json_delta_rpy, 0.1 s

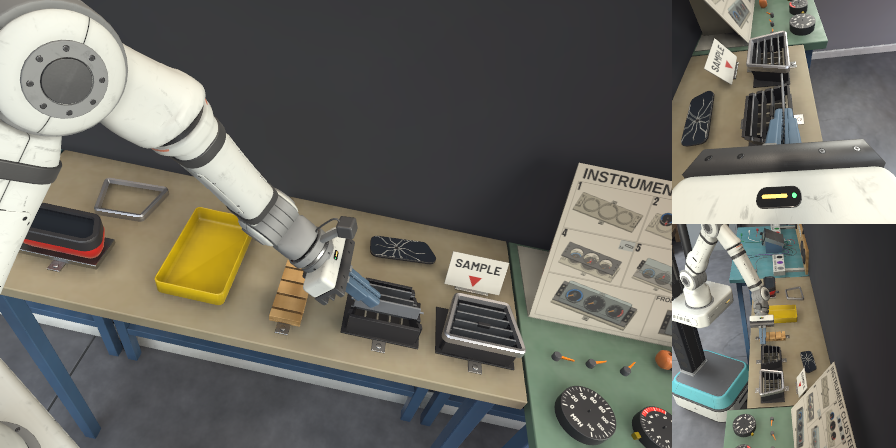R 591 -221 947, 37 -70 -61, -89 -46 -1, 2. Camera 149 -390 1560, 61 36 -70, 60 -79 12

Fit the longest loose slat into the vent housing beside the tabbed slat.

{"arm": {"position": {"x": -0.1, "y": -0.7, "z": -2.1}, "grip": 0.00}}
